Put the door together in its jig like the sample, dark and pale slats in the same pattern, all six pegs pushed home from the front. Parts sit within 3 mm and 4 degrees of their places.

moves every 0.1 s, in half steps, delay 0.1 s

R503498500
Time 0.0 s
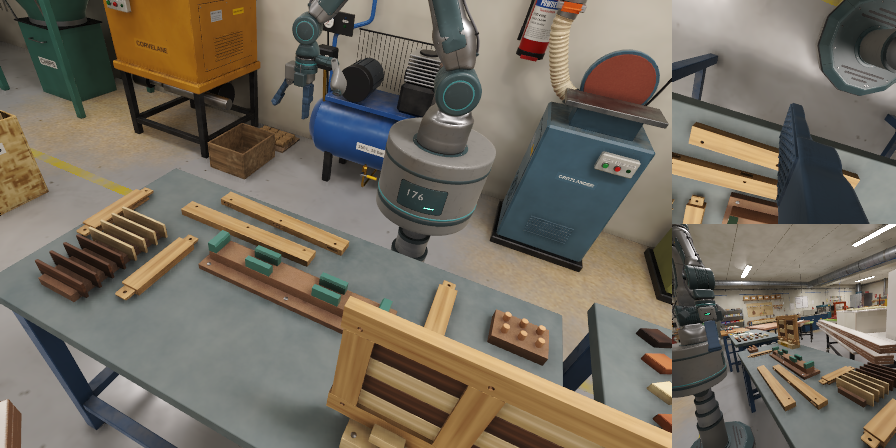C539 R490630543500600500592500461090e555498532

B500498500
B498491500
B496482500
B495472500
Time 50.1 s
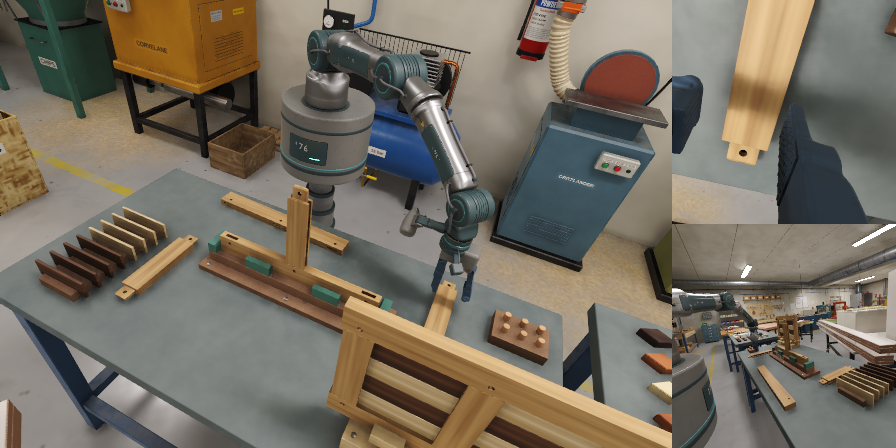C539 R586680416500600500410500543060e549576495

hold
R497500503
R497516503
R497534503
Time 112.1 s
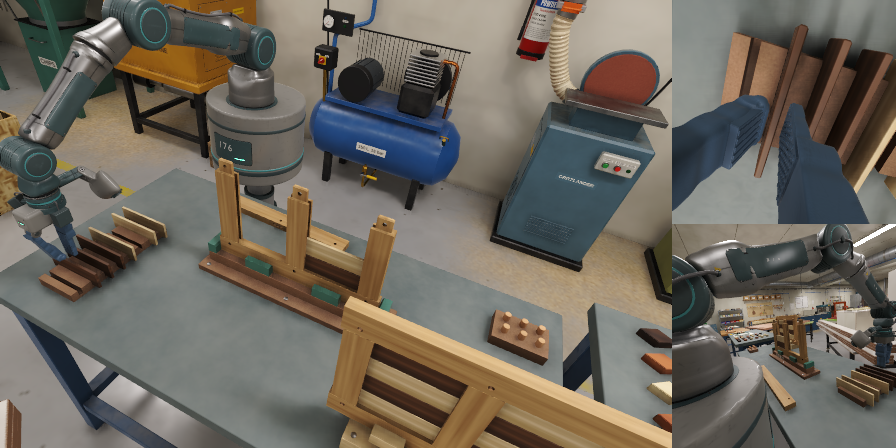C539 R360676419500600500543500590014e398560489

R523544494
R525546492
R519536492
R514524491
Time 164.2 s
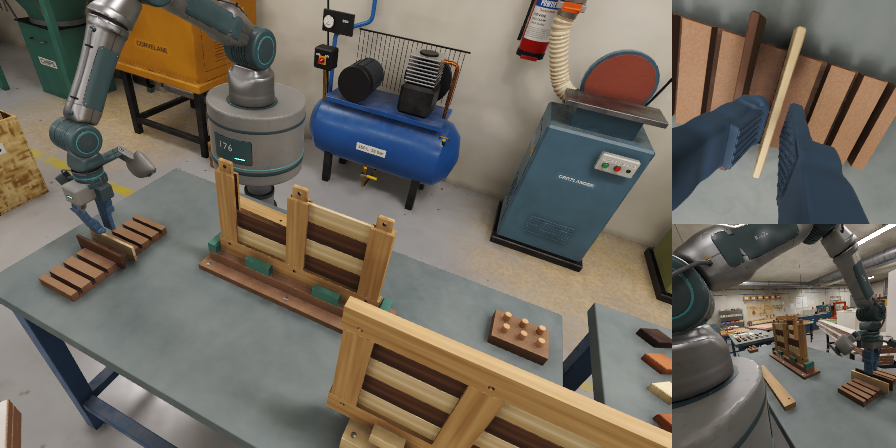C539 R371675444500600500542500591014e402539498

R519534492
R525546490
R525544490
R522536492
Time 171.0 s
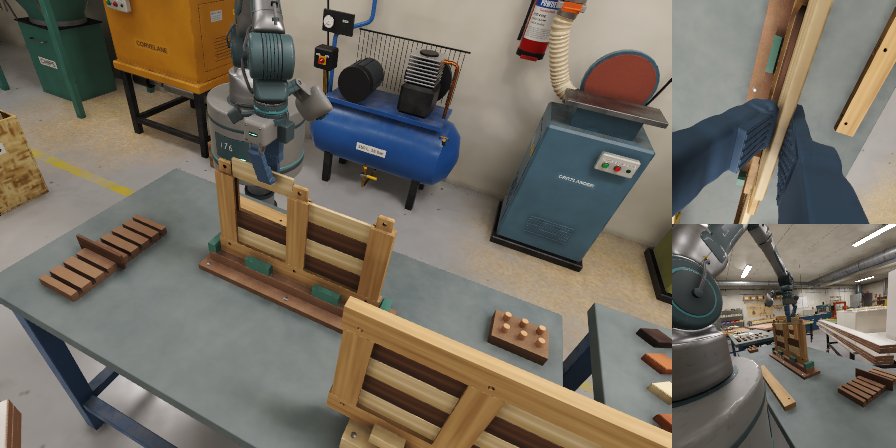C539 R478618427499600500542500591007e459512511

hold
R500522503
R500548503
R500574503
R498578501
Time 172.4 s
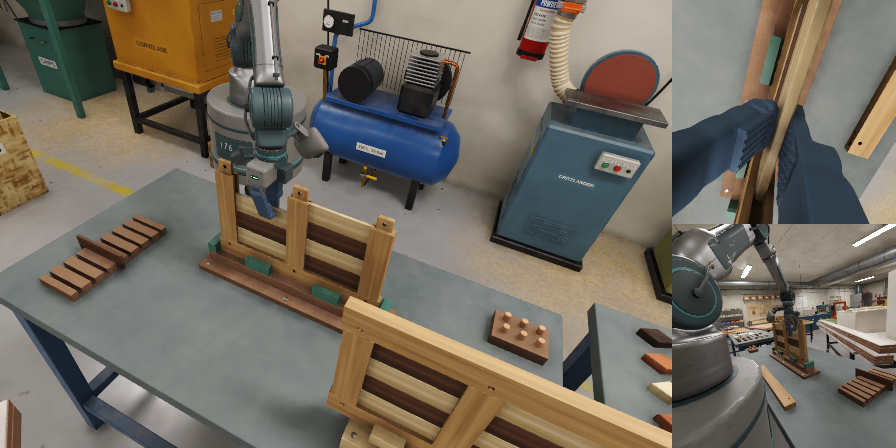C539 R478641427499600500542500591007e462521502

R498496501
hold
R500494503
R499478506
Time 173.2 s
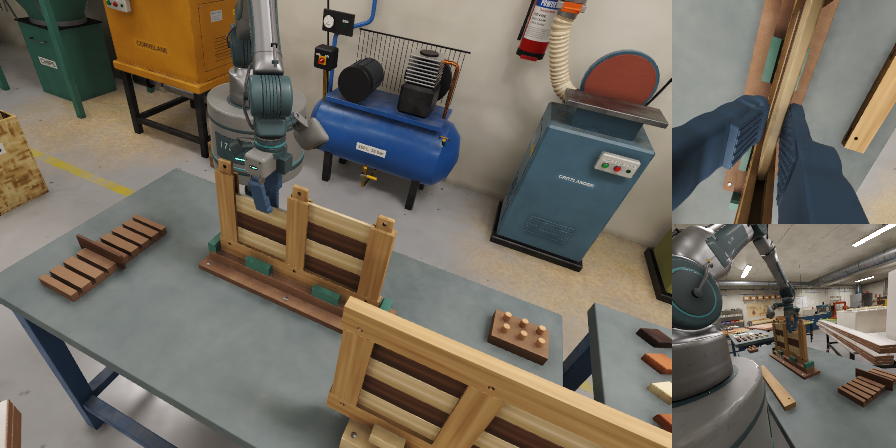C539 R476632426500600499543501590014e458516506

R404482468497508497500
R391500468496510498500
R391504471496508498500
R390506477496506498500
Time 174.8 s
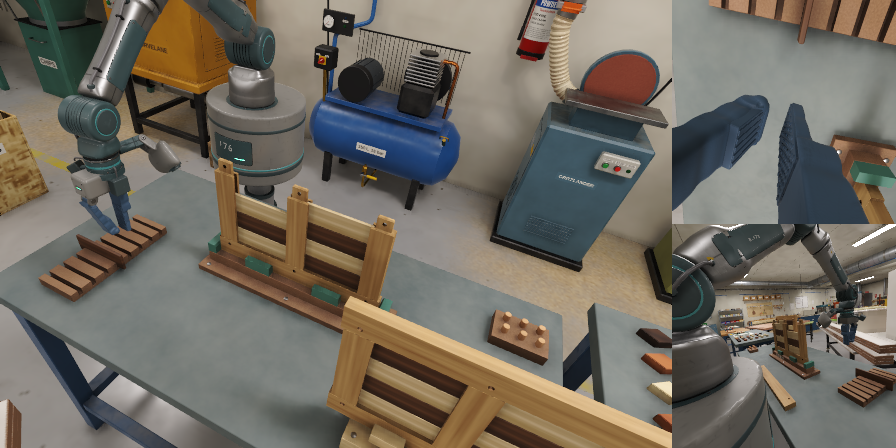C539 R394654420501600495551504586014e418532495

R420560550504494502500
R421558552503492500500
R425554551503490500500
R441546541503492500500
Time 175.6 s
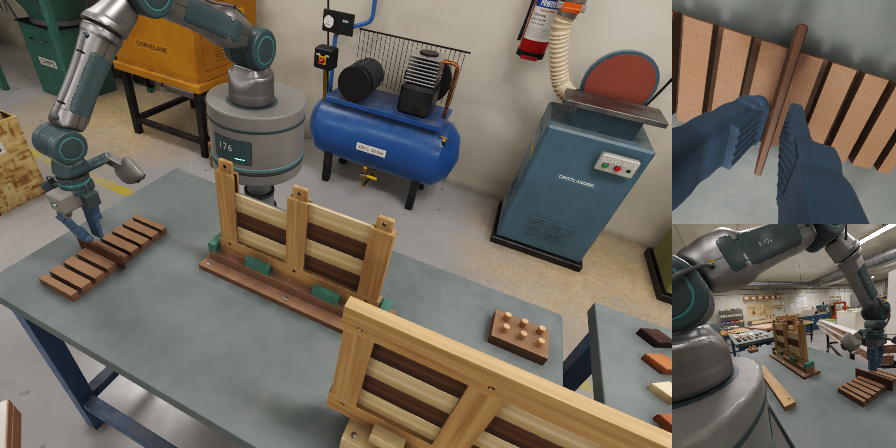C539 R367675436500600500542500591014e400544495

hold
hold
hold
R504496502
R506496501
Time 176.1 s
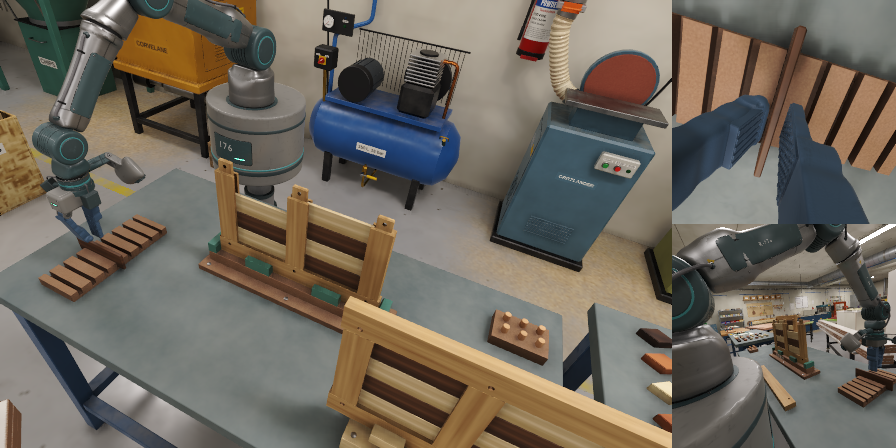C539 R367675436500600500543500590014e400544495

hold
hold
hold
R509516498
R519534495
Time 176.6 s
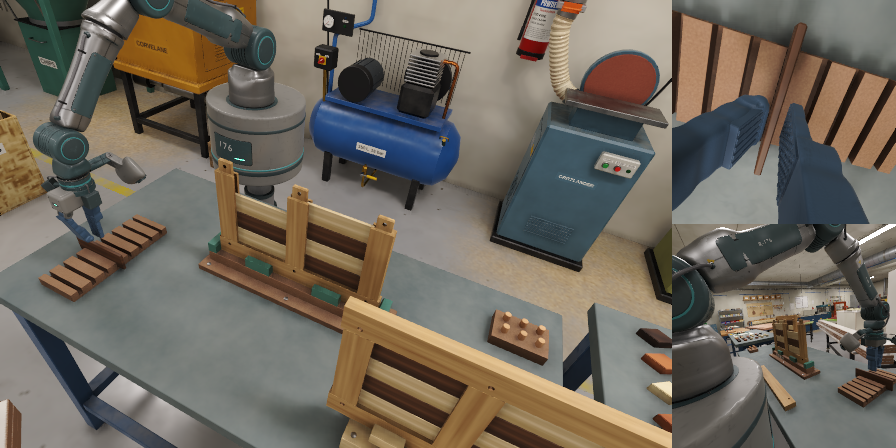C539 R368675436500600500543500590014e401544495

R524548491
R524546491
R519536492
R512522493
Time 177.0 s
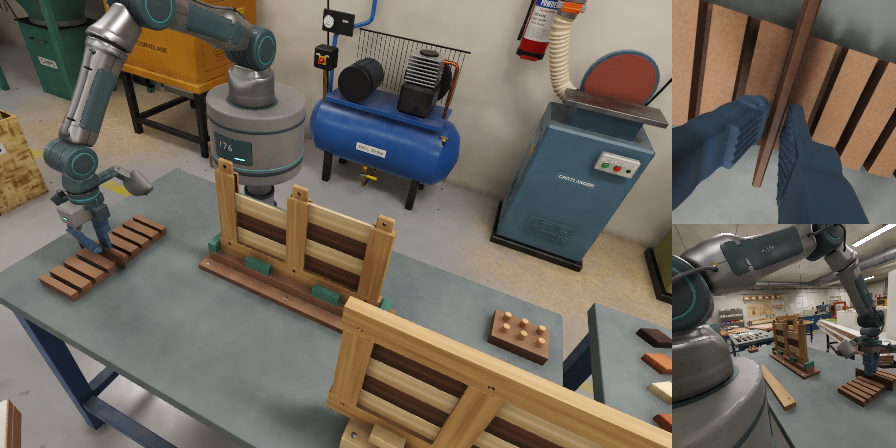C539 R372684434500600500543500590014e402550491

R507510496
R503502500
hold
R501498502500500500486
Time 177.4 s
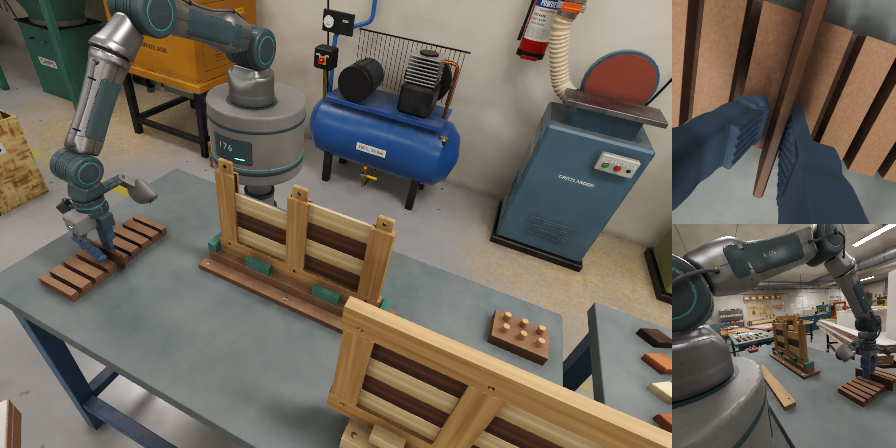C539 R373688432500600500543500590014e402553490

R501498502
hold
hold
hold
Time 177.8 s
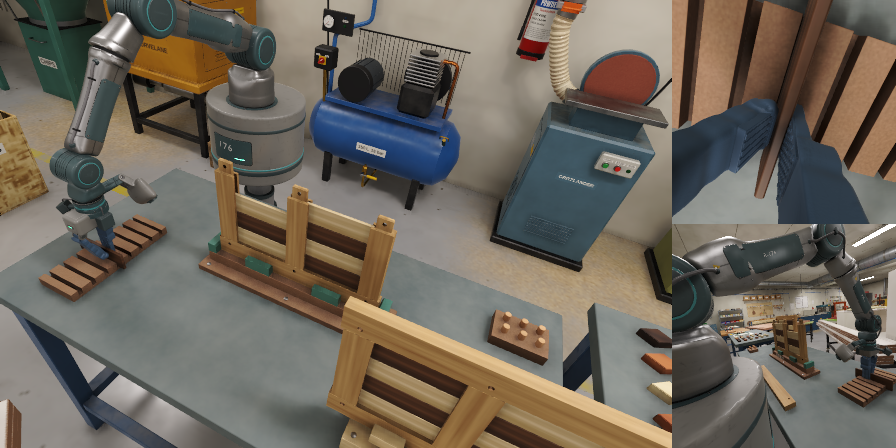C539 R373688432500600500543500590007e402553490

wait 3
R501474502
R501452502
R506436501
R513432500
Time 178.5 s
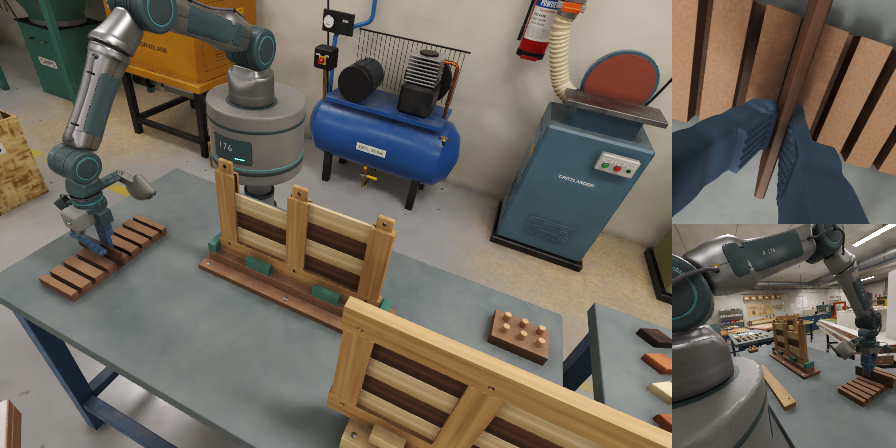C539 R373682433500600500543500590007e403547492

R533422496503500500500
R556416493
R572418490503500500500
R580424491504500499500
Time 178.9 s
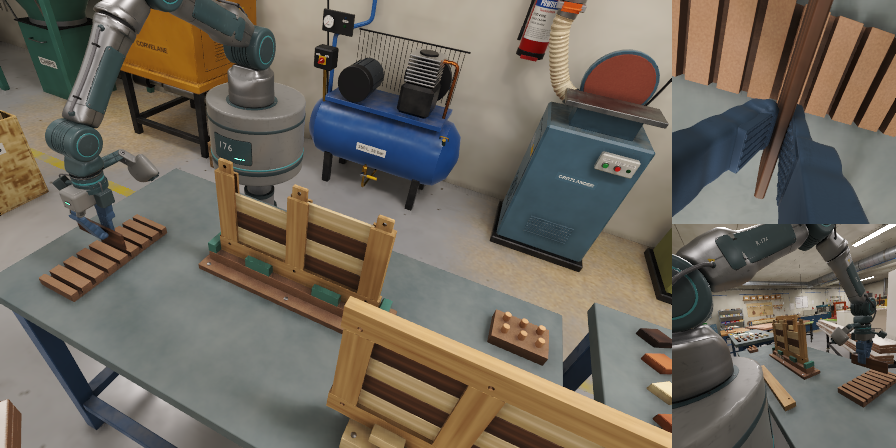C539 R380668431499600500543500590007e409538495

R583426491
R583428491
R583428491502498499500
R583430491
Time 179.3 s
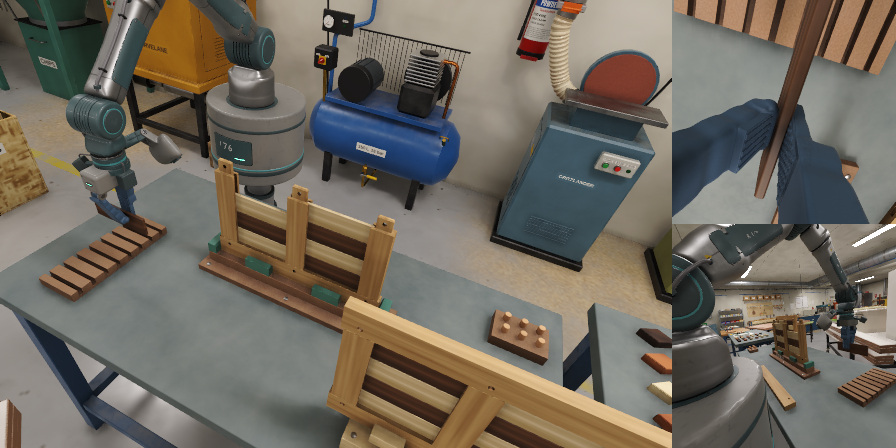C539 R399650429499600502543498590007e423526499

R583432491
R585432493
R586432494500500500500
R587432496
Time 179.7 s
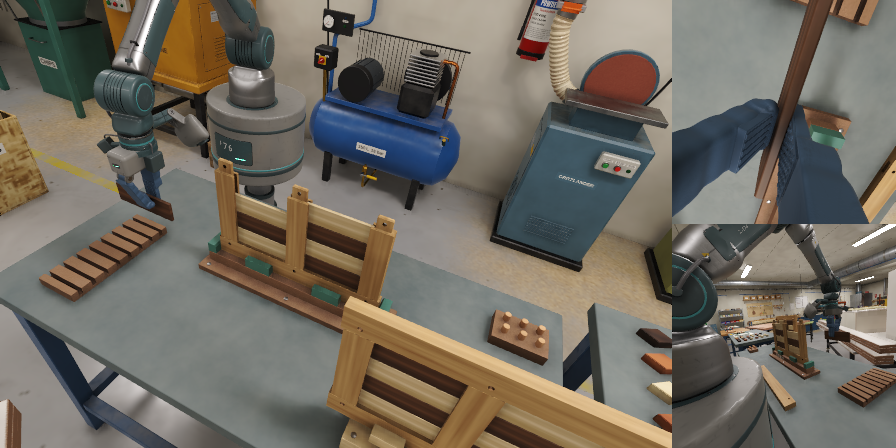C539 R415638427499600503542498591007e430520502

R587434496
R587434496
R587434496500500500500
R586434497
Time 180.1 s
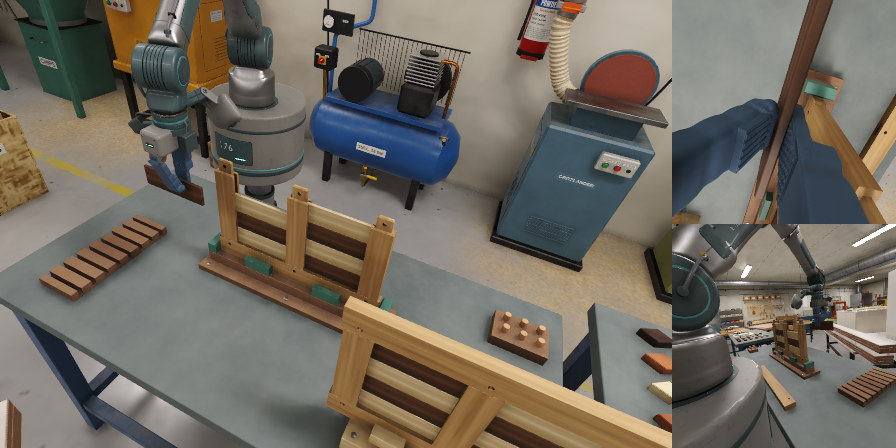C539 R436623426499600503542498591007e442513508

R587434498498498501500
R587436498497498500500
R589440502
R592448505497500500500
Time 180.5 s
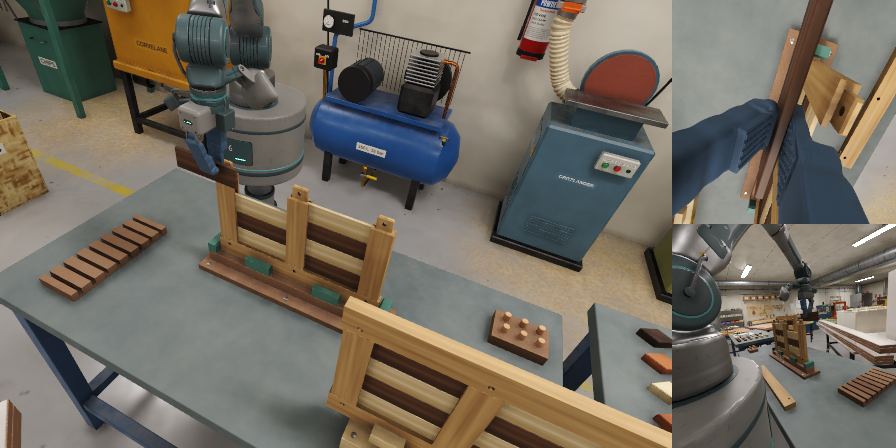C539 R454609425498600501542500591007e451510512

R596460509497500497500
R594474513497502497500
R571500514499502496500
R546518512
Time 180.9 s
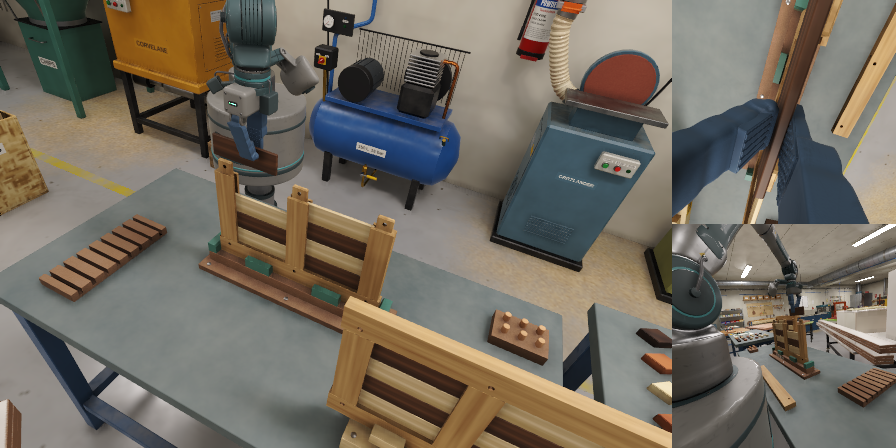C539 R474603426498600500542501591007e458509515

R518516506
R505504503
hold
hold
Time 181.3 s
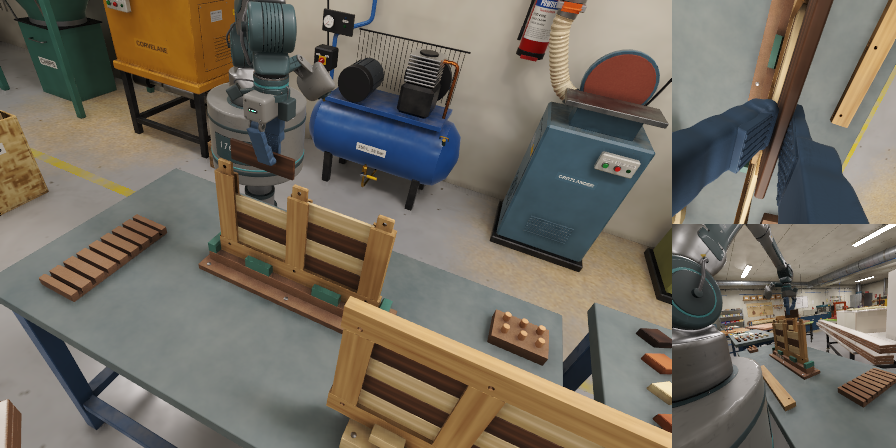C539 R479606427500600500542500591007e459509514

hold
R498498504
R497498505
hold
hold
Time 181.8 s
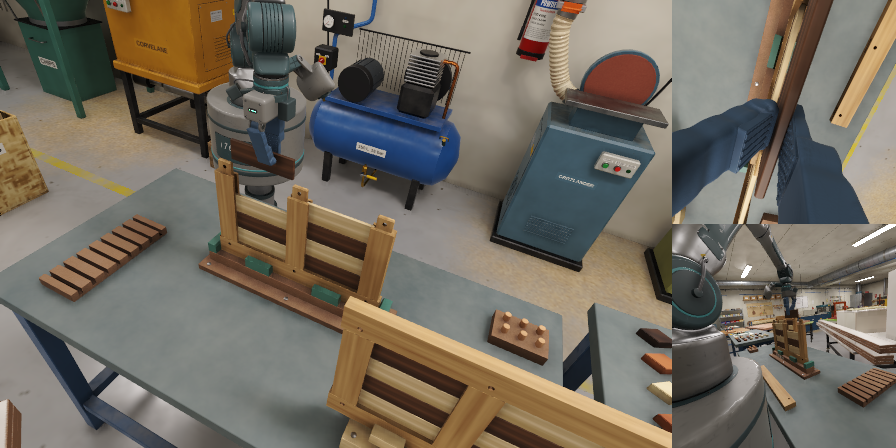C539 R478606427500600500542500591007e459509514

R497496503
hold
R500500503
R500514503
R500532503
R498540501
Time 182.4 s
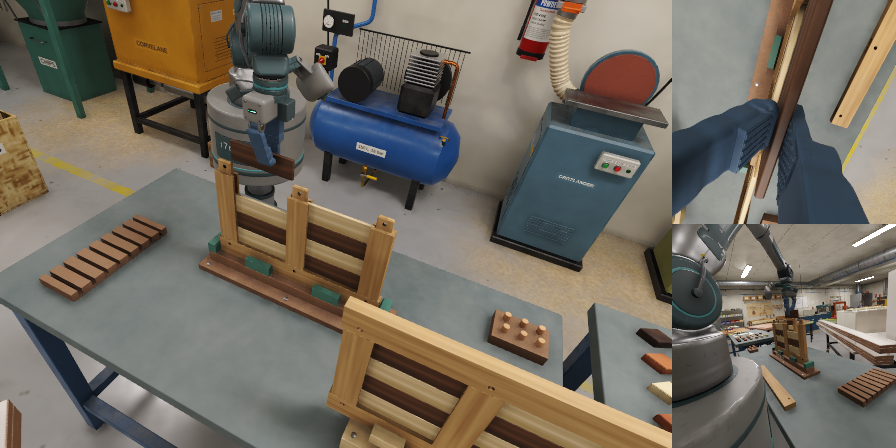C539 R478607427500600500542500591007e459510514

R498538501
R498532504
R498524504
R498512504
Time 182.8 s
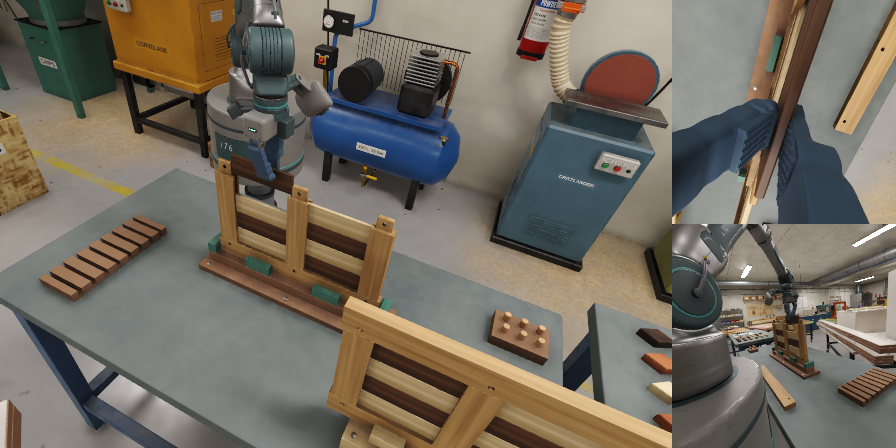C539 R478616427500600500542500591007e459512511

hold
hold
R500496503
R500500503
R500518503
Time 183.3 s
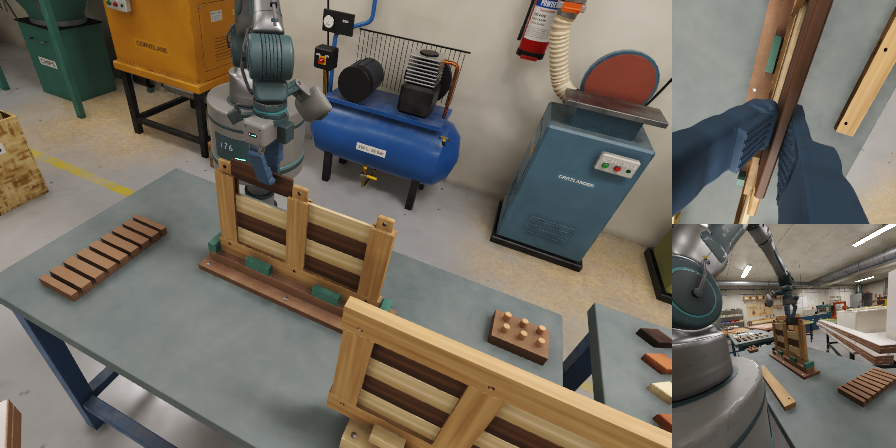C539 R478618427500600500542500591007e459512511

R500536503
R500540503
R498532501
R498522504
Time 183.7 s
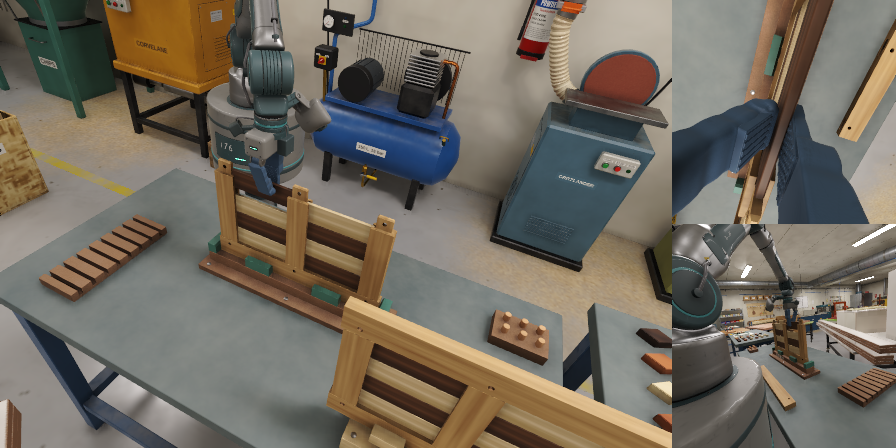C539 R478626427500600500542500591007e460515508

R498516504
R498508504
hold
hold
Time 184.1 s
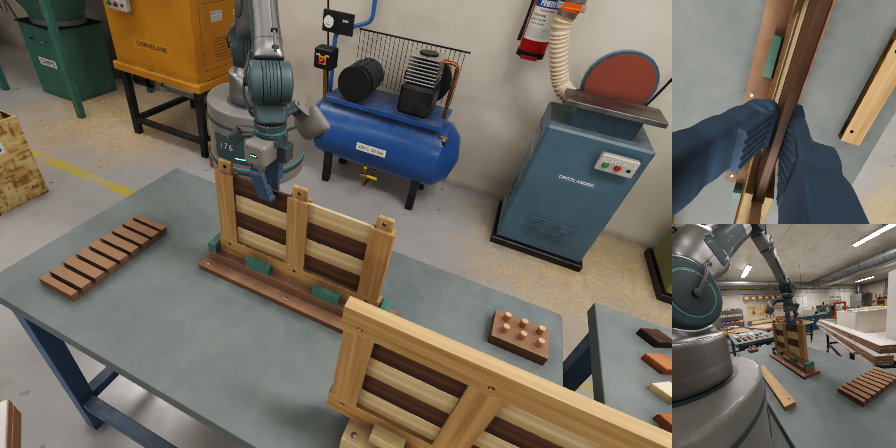C539 R478628427500600500542500591007e460516507

R500498503500500500510
R500498503500500500507
hold
hold
R500486503
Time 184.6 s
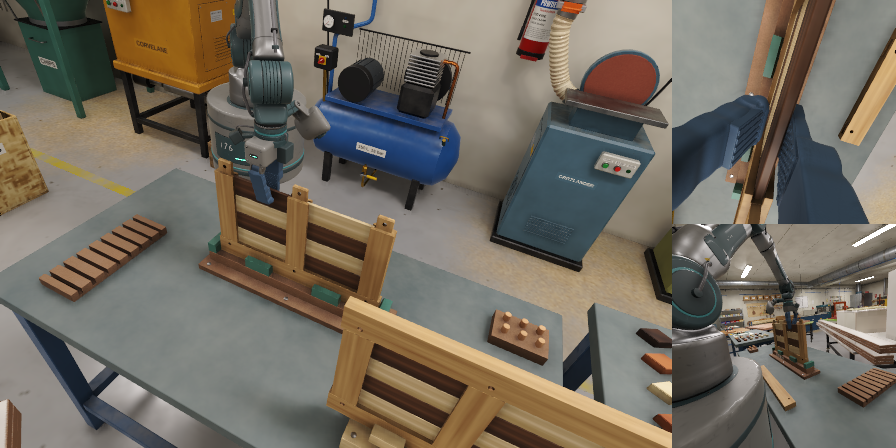C539 R478629427500600500542500591014e460516507

R498468504
R504448515
R513434531
R519436542
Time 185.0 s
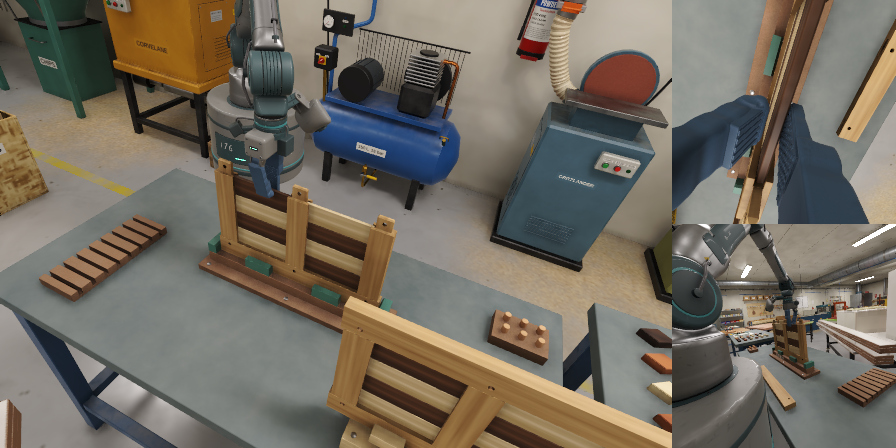C539 R479621429500600500542500591014e460511512

R520452546
R515474537
R505488519
hold
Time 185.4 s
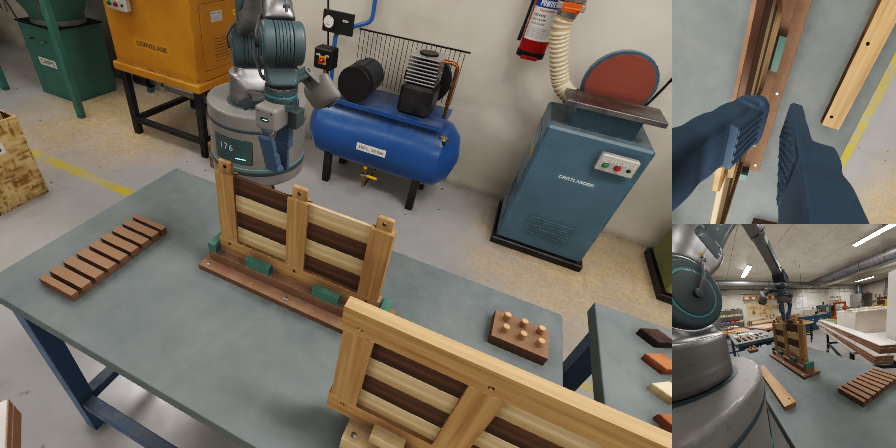C539 R483613436500600500542501591014e460506519

hold
hold
B500501500
B499505500
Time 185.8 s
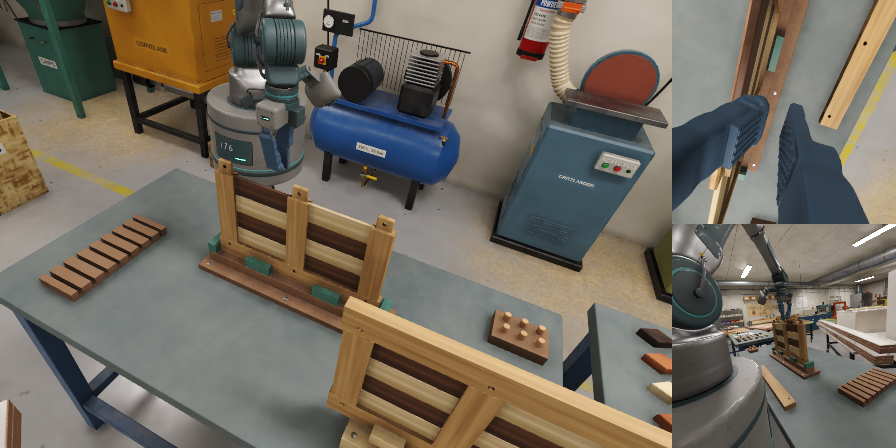C539 R483613436500600500542500591014e460507518

B498511500
B498517500
B497523500
B496529500
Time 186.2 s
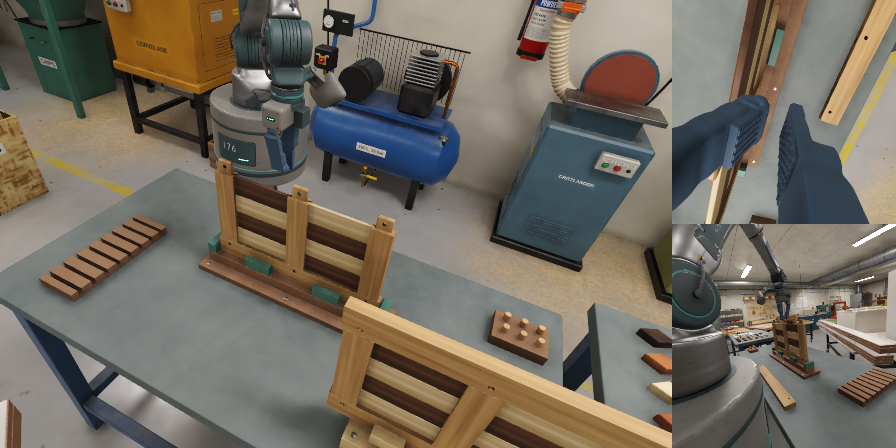C539 R486613436500600500542500591014e464507517

B495534500
B495539500
R500498503 B494545500
B493550500
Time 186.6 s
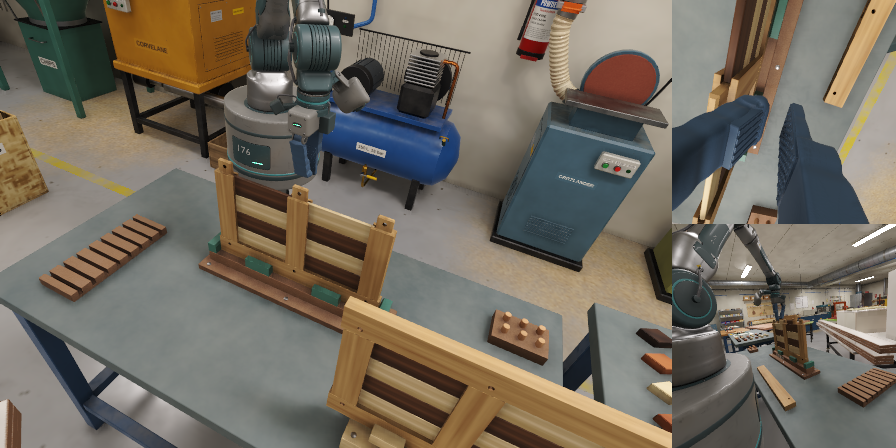C539 R500613432500600500542500591014e478507514

B492554500
B492557500
B491561500
B491564500
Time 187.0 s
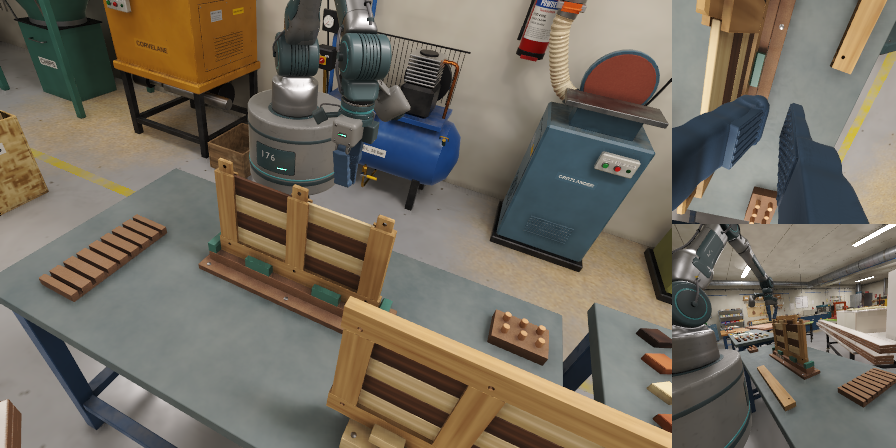C539 R525613425500600500542500591014e506507506

B490568500
B490570500
B490572499
B490573500
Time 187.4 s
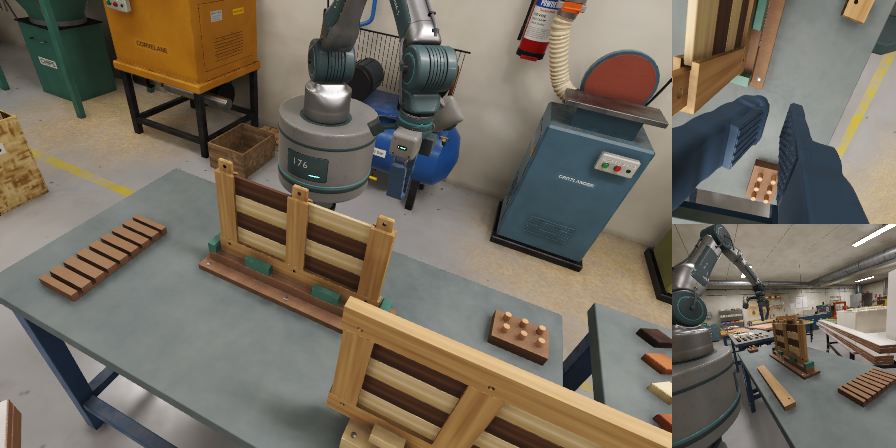C539 R553613418500600500542500591014e535507499

B490575500
B490576500
B489576500
B489575500
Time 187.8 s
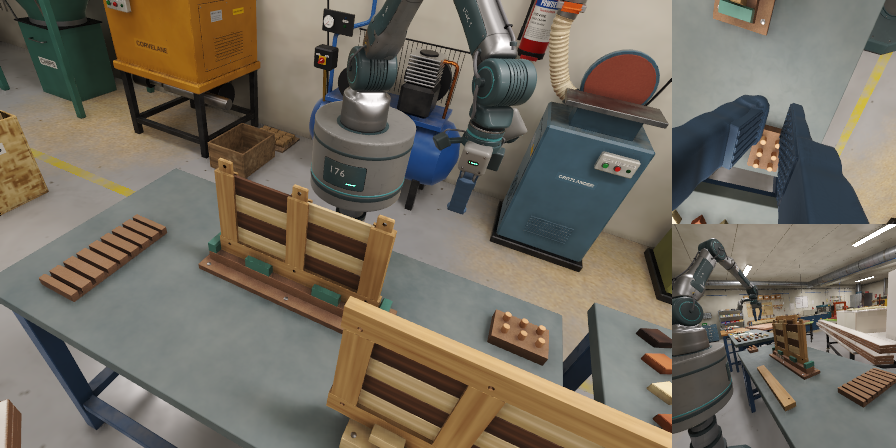C539 R580613410500600500542500591014e558507492

B489574500
B490573500
B490571500
B491569499
